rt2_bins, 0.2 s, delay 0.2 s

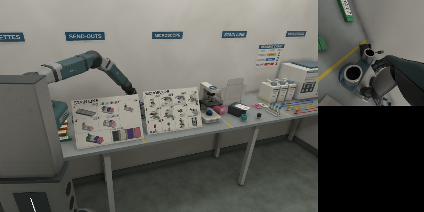R 650 -441 100, -7 -56 -82, 98 13 -17, 52, tips 16 15 124, 23 82 125, 6 82 125. Base. Camera -801 -483 796, 90 -7 -43, -6 -100 3

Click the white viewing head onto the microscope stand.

0 125 136 154 128 128 130 154 128 128 128 128 128 128 128 128 128 128 128 128
